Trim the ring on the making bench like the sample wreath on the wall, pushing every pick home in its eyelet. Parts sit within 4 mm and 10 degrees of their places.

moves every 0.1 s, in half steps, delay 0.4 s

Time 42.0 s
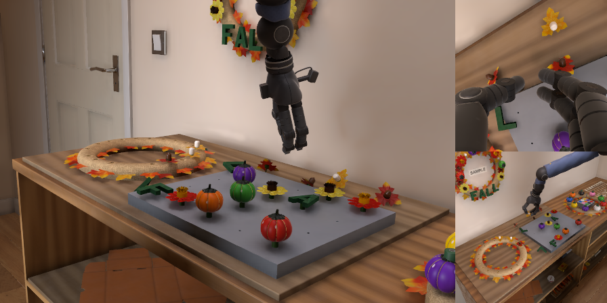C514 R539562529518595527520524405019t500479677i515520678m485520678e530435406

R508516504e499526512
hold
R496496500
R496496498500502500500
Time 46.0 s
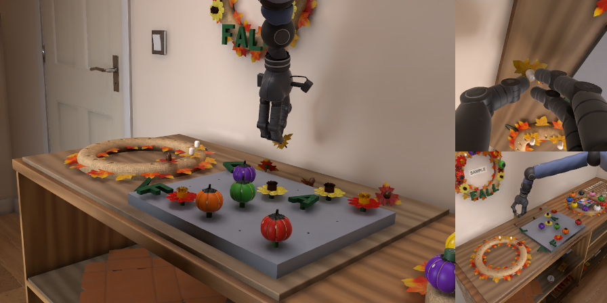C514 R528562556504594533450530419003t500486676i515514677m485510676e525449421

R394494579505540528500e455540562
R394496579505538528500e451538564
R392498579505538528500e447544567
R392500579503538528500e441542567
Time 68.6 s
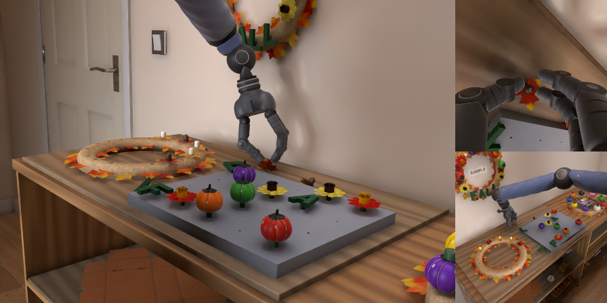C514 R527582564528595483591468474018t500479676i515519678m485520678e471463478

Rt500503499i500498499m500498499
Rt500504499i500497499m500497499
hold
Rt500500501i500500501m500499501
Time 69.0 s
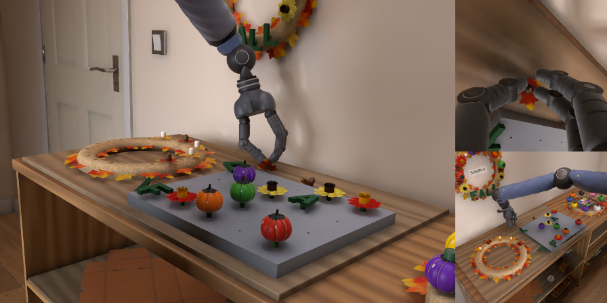C514 R527582564528595483591468474009t500483676i515515678m485515678e471463478

Rt500499500i500502501
Ri500501501m500499500
R496498494
R496496494t500502500i500499500m500498499
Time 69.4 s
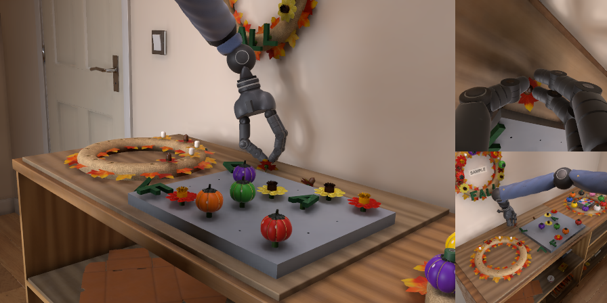C514 R527582564528595483591468474004t500486675i515513677m485513677e471463478

R496488496
R496478496
R486464495502496502500i500499500
R470454493504492506500t500501500m500499500
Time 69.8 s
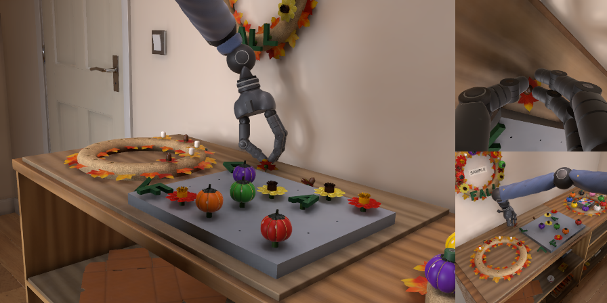C514 R527582563528595483591468474006t500485676i515514678m485512678e471463478

R440446503510486509500t500499501m500501501
R411446520515480513500e540424466
R392452537519474515500e534436466
R378462550523470517500e533462470
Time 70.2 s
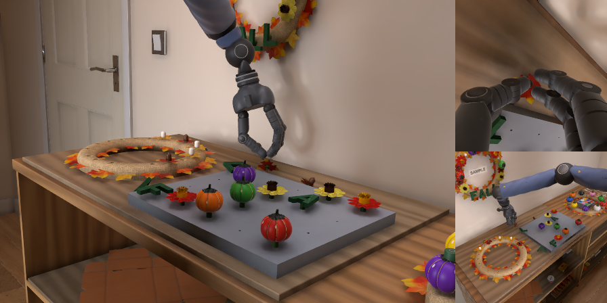C514 R525576563527595485592469476002t500487676i515513678m485511677e474458476

R374470554527466517500
R375476558529464517500
R394484551527468513500
R443492529516484507500
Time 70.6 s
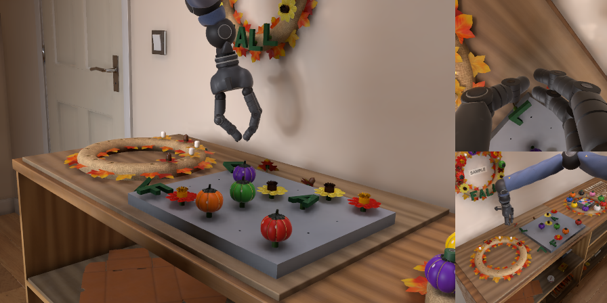C514 R506566569521598500597480488004t500486676i515513678m485512678e485440468

hold
hold
R500496498500500500500t500499500i500501500m500501500
R511484485500500502500t500492500i500507500m500508500
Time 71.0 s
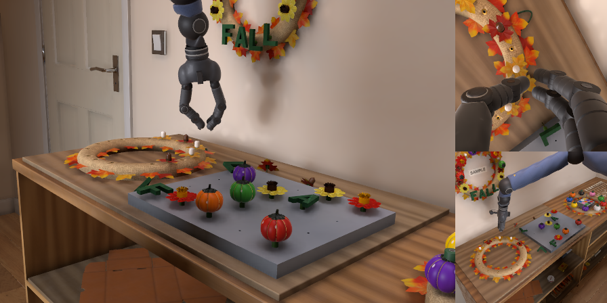C514 R483561580510597521599489508004t500486677i515513678m485512678e491435461

R529476473500500504500
R556476451500500510500
R577482436501500514500t500498500
R592488423501502518500
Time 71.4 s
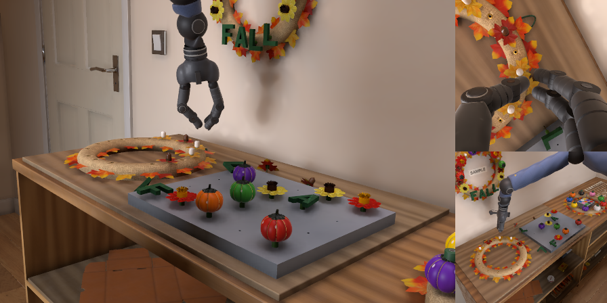C514 R483561580509597522599489508005t500486677i515513678m485513678e492435460

R600494417501502520500
R600498415501502522500
R600502415501502524500
R600504415499500524500
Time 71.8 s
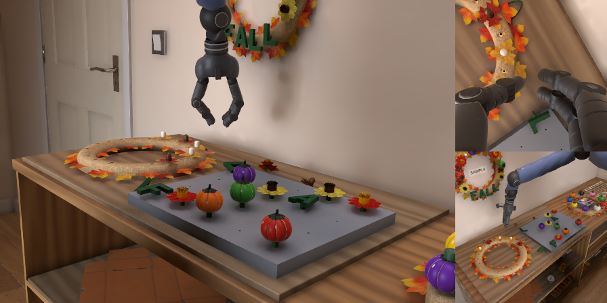C514 R496557569501597523600497507018t500479677i515519678m485520678e503432449

R600508415499500524500
R600512417501502524500
R598516417501502524500e524514455
R594520419499502520500e513498471
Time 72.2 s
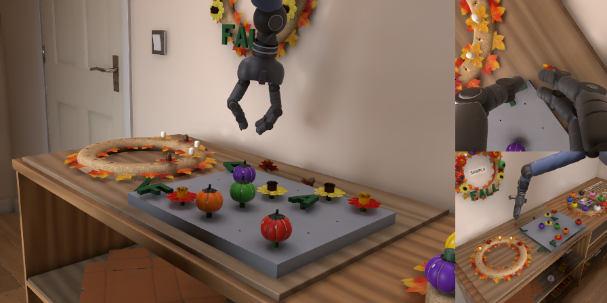C514 R518557551486596524599513506019t500479677i515520678m485520678e519435428

R590524423499500518500e507504486
R571534436501500514500e506520494
R554540451500500510500e504532502
R527540473500500506500e502538508
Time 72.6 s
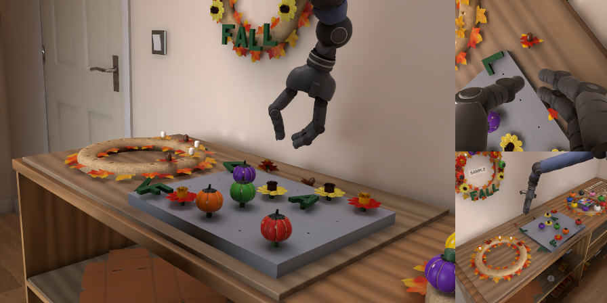C514 R540560533469592525595531505019t500479677i515520678m485520678e528439413

R506536490500502504500
R496520498
R496502500500500500500
hold
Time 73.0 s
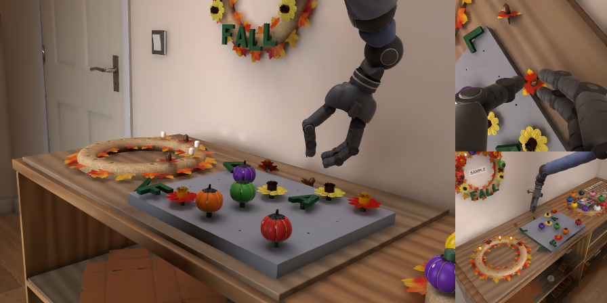C514 R554568521460588525591540505019t500479677i515520678m485520678e529440409

hold
hold
hold
hold
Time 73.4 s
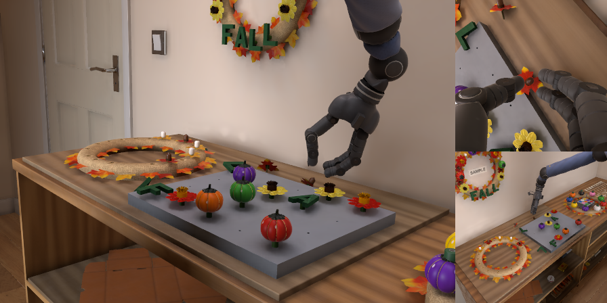C514 R554572520459587525591542505019t500479677i515520678m485520678e530444409

R498496504
hold
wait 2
R490508498500502498500
R484520499502502496500
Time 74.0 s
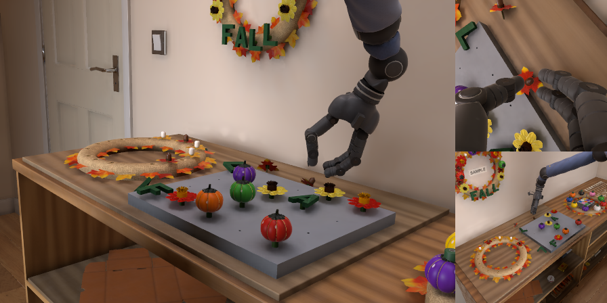C514 R554572521459588525591542505019t500479677i515520678m485520678e530444410

R482528501
R484526505
R486518507
R492508504
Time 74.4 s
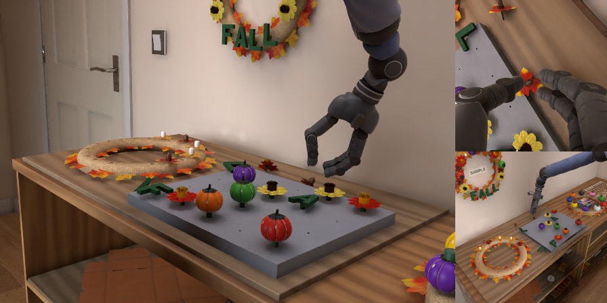C514 R554573521459588525591541504019t500479677i515520678m485520678e530445410

hold
R496498498
hold
hold
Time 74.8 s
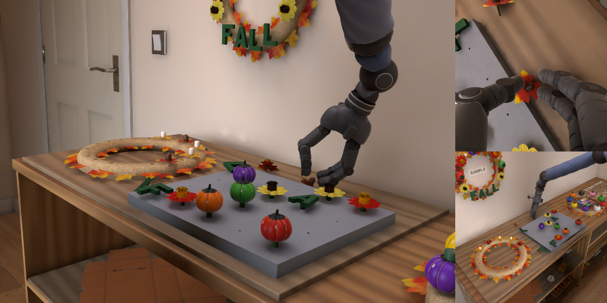C514 R551579522460588526592540504019t500479677i515520678m485520678e530448410

Rt500504500i500497500m500495500
Rt500505500i500496500m500494500
Rt500505500i500496500
Rt500504500i500496500m500496499
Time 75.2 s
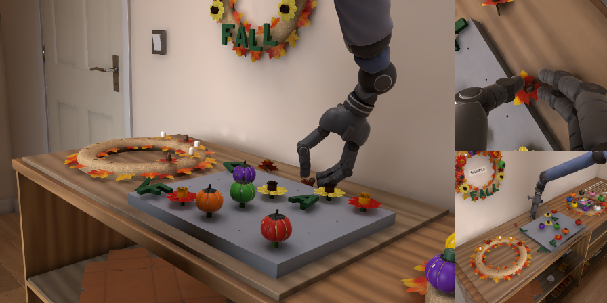C514 R551580522460588526592540504019t500479677i515520678m485520678e530448410

Rt500501499i500499500m500498499
Rt500504498i500498499m500496498
Rt500505498i500497499m500496499
hold
R498494500t500503499m500496499
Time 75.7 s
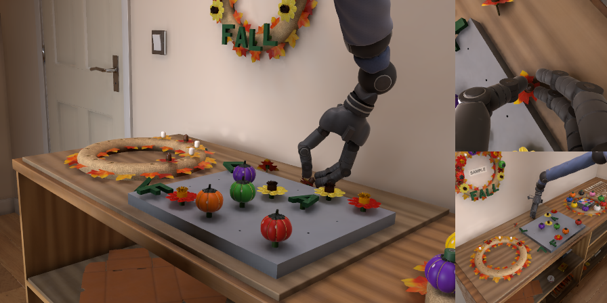C514 R551580522460588526592540504009t500484677i515516678m485515678e530448410

R498486500
R496476498500502500500m500495498
R488460495496512502500
R478442493490524506500
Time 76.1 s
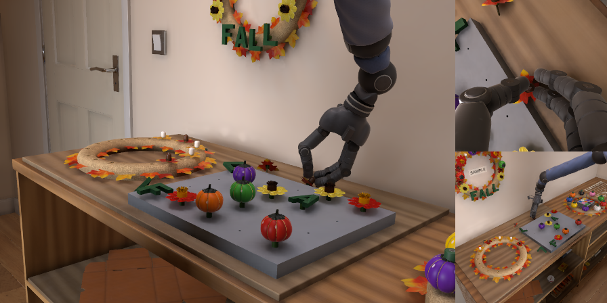C514 R551580522460588526592540504004t500486676i515513677m485514678e530448410

R462420496483538513500
R446408503477552519500t500502500m500498500
R425402520471566523500
R411408532465576528500t500497501i500502501m500503501
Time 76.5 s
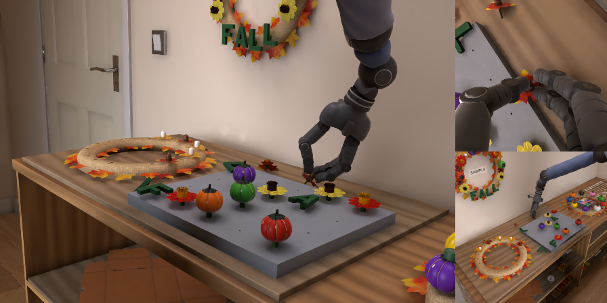C514 R550575522461588527591541500004t500486676i515512677m485514678e531445407

R404420547463578530500t500497501i500501501m500503501
R406436551463576530500t500497501
R409448555463578530500t500499501
R413458556463578528500
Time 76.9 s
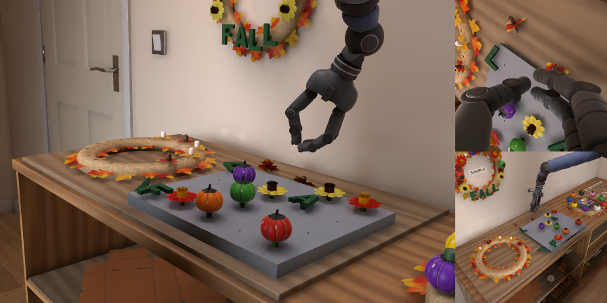C514 R540557523460588527579548461000t500489675i515512677m485510677e533439400

R413464556463576528500
R413470558461576530500
R415474560461578530500
R415480562459580530500
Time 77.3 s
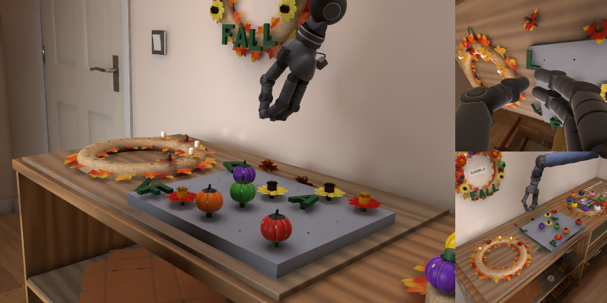C514 R521543533458586527532542415004t500486676i515513678m485512678e532441403

R417482564459580530500
R415488566457580530500
R417492566457578528500e464534574
R419494568457578528500
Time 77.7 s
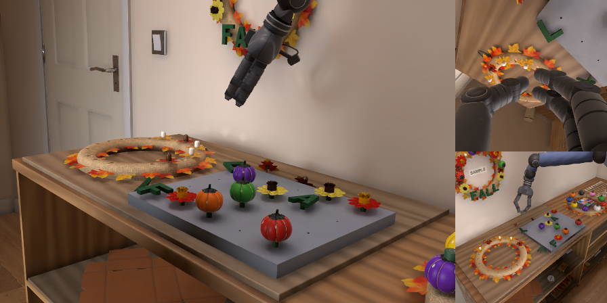C514 R503536546455585527472515405004t500486676i515513678m485512678e529448412

R419498568457578528500
R417502570457580528500
R419506572455580528500
R422510574455578528500
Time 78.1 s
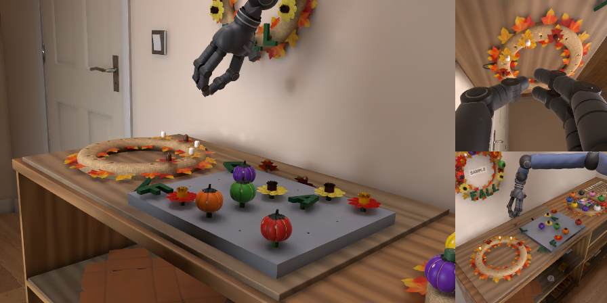C514 R486534560452584527425477438004t500486676i515513678m485512678e522456426

R420518578455576528500
R418524580455578528500
R420532584455578528500e410530586
R422540588455578528500e402512587
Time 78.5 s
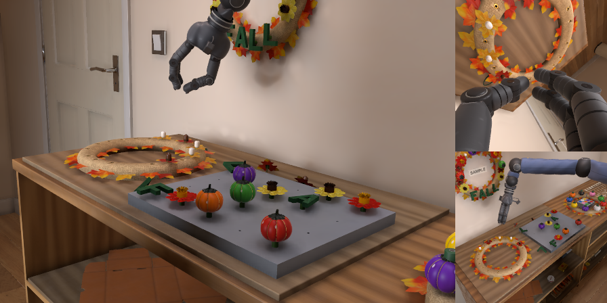C514 R469534575450582527414448500004t500486676i515513678m485512678e512464442

R434550585457572526500e392500589
R446558581461566524500e384494586
R463564572467556520500e376492578
R483562555475544515500e377500570
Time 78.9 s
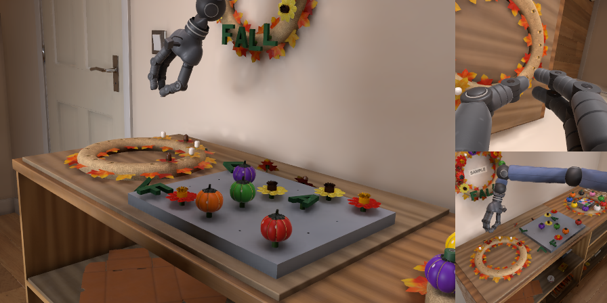C514 R452540592448581527445444561004t500486676i515513678m485512678e495471460

R496558540481536511500e379512560
R505546530484528507500e394514545
R509532518490520504500e423520530
R508514506
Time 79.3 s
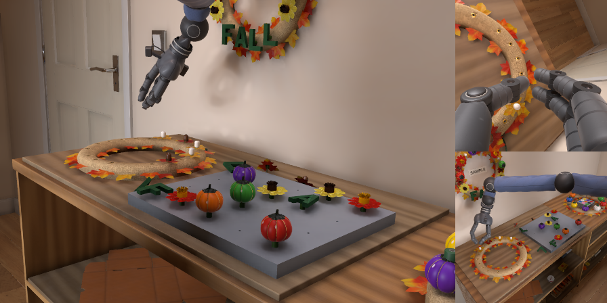C514 R440553610445579526491463592004t500486676i515513678m485512678e471470478

hold
hold
hold
R495496474498504498500t500494500i500505500m500506500e557500479
